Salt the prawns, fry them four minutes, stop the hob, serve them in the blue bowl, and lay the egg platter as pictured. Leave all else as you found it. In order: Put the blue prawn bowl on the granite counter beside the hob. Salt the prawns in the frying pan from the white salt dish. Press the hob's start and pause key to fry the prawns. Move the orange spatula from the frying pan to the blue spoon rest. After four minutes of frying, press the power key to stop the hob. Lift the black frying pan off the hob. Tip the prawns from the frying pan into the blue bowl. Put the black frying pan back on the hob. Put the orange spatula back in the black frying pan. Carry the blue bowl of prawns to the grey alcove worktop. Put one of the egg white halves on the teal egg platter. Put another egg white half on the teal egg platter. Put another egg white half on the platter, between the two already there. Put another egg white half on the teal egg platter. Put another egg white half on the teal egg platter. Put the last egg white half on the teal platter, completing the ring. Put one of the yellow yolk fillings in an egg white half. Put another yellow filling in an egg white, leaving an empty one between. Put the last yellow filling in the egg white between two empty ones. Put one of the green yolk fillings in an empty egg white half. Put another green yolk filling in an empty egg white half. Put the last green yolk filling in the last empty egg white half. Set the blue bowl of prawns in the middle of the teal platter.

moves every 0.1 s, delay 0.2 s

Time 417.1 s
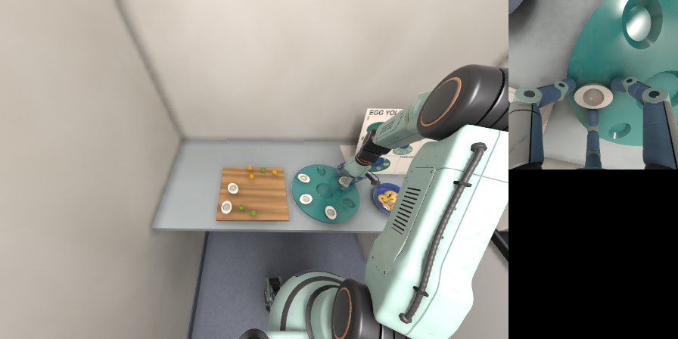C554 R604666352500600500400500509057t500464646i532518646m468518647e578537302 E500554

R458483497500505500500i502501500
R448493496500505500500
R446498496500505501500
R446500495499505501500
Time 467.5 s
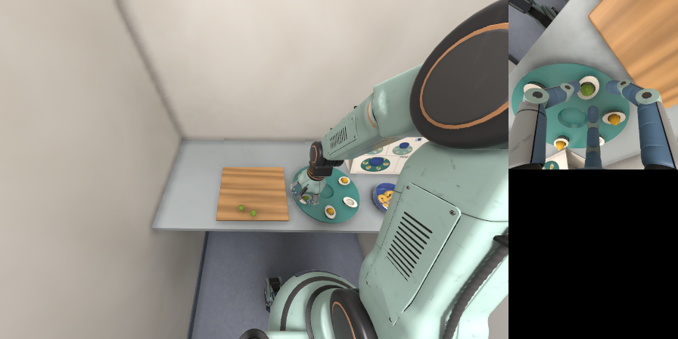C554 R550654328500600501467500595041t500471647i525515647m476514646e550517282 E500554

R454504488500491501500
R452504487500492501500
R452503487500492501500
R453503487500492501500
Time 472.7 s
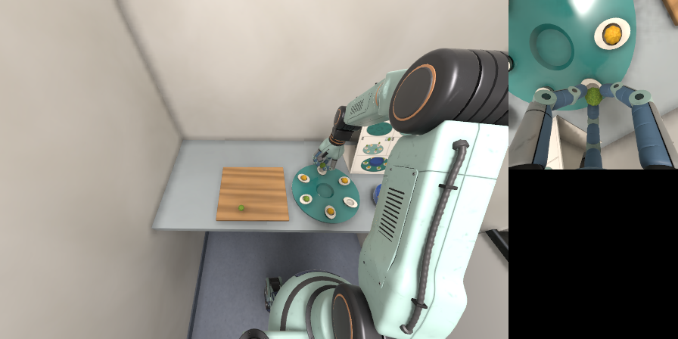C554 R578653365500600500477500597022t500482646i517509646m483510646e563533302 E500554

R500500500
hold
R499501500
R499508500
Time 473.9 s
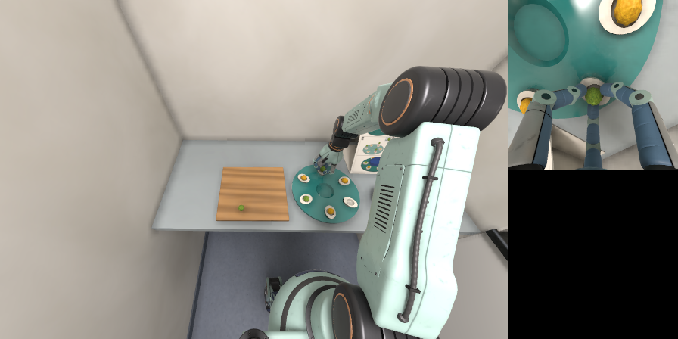C554 R581664367500600500477500597024t500481646i517510646m482510646e566540308 E500554

hold
hold
hold
hold
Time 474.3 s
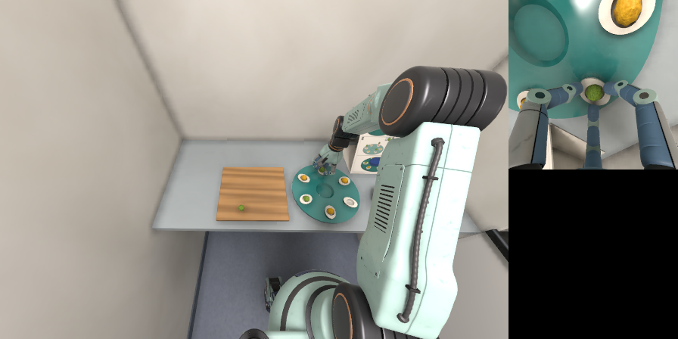C554 R581664367500600500477500597036t500474646i522513646m478513646e566539307 E500554

R499483500
R496468498t500498500i502501500m498501500
R482472490500498500500
R466484482499495500500
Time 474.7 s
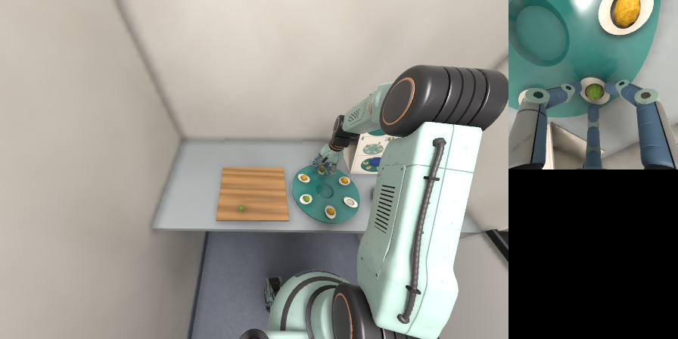C554 R581663367500600500477500597038t500473646i523513646m477514646e566538306 E500554

R457493479499493500500
R455499478500493500500
R456502477500493501500
R455502477499493501500
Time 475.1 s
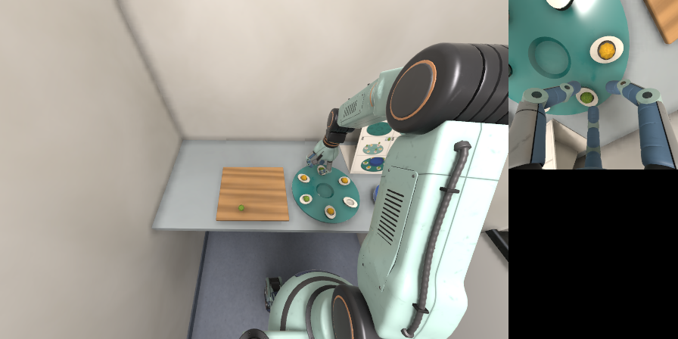C554 R568652361501600500471500596041t500471646i525514646m475515646e559529299 E500554

R454502478499493501500
R454502477500493500500
R454502477500492500500
R455502477499492501500
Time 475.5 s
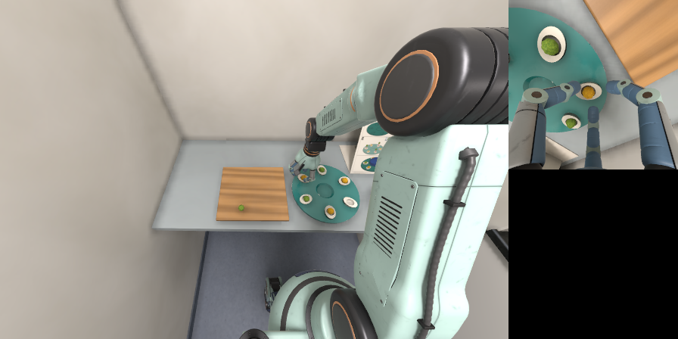C554 R548653351500600500461500592042t500471646i525514646m475515646e550525294 E500554

R454502477499493501500
R455502478500493501500
R455502477500493501500
R454502477499493501500
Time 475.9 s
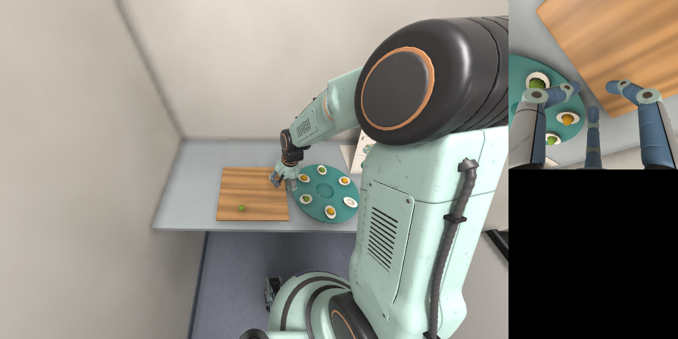C554 R528654340501600500451500587042t500471646i525514646m475515646e541522289 E500554

R455502478499493501500
R454502477500493501500
R455502477500493501500
R456502478499493501500
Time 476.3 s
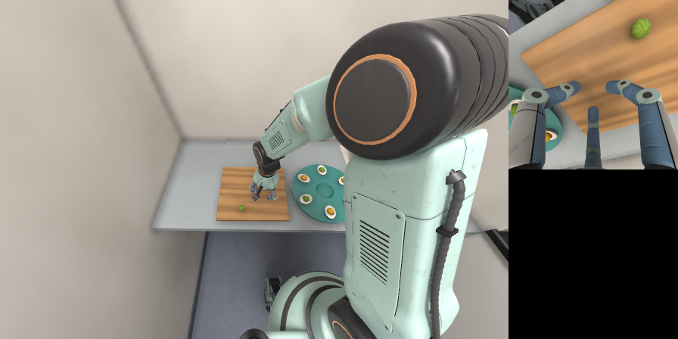C554 R508655330501600500441500581042t500471646i525514646m475515646e531522286 E500554

R464501482499494501500
R472501486500495501500
R486501493
R496500498
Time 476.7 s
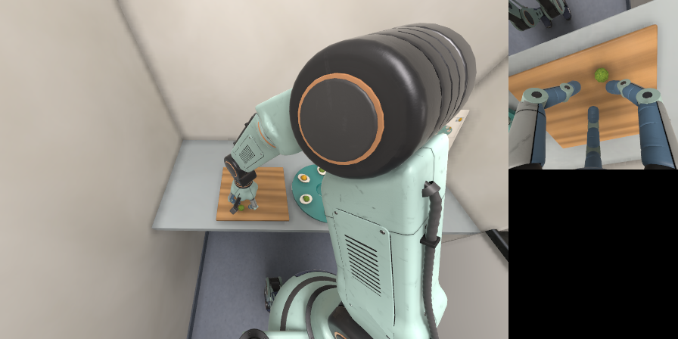C554 R490656321500600500433500575042t500471646i525514646m475515646e523523282 E500554

hold
R500500500
R500502500
R502511501
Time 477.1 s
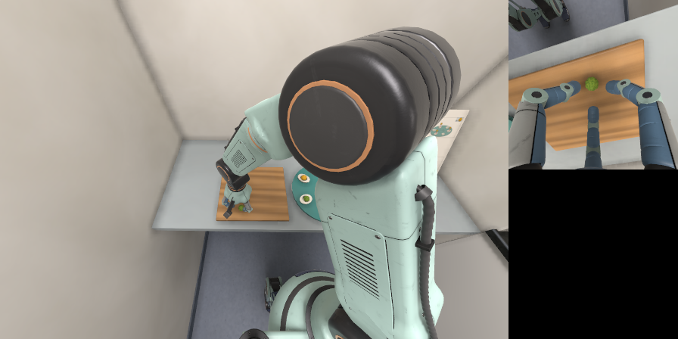C554 R486656319500600500432500573042t500471646i525514646m475515646e521523282 E500554

R504520502
R503523501
R501520501
R500511500
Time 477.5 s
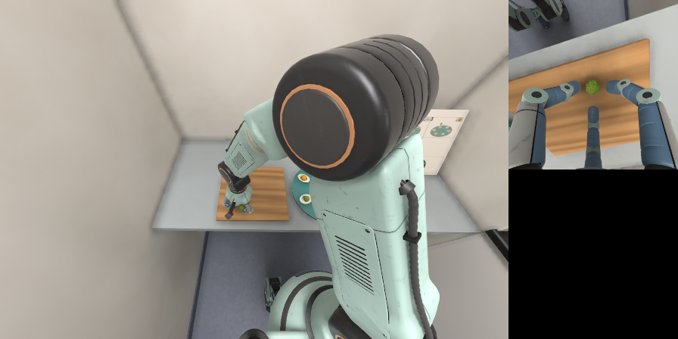C554 R487660320500600500432500573042t500471646i525514646m475515646e519525284 E500554

hold
hold
R500500500t500505500i495497500m505497500
Rt500511500i490494500m510494500
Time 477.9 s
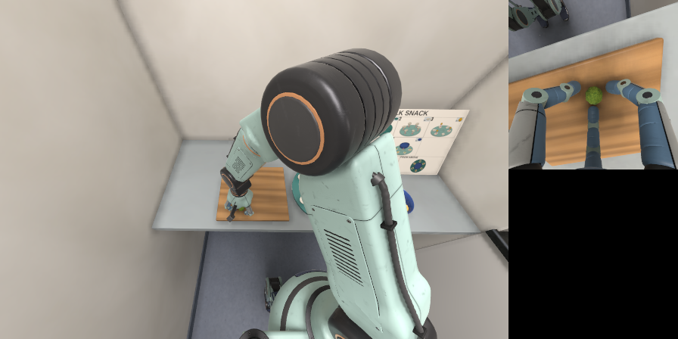C554 R487666320500600500432500573042t500471646i525514646m475515646e517528287 E500554

R500501500t500512500i490494500m510494500
Rt500501499i498499499m502499499
Rt500504498i494497497m506496497
Rt500505498i493496497m507496497
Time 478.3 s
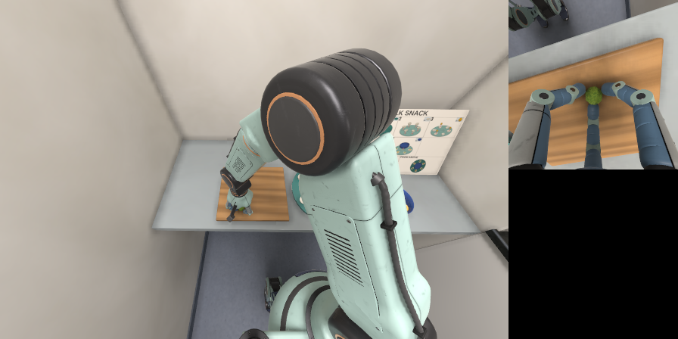C554 R487666320500600500432500573024t500481647i518510647m482510647e517528287 E500554

hold
hold
hold
R500483500m506497497
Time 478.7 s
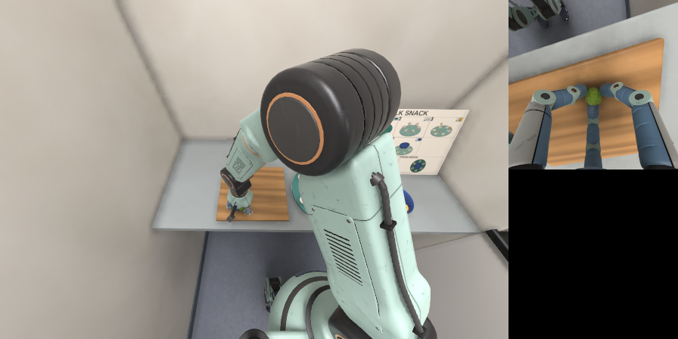C554 R487666320500600500432500573022t500481646i517510646m483509646e517528287 E500554

R503466500
R515464500500502500500
R529472502499505499500
R541483504499507499500
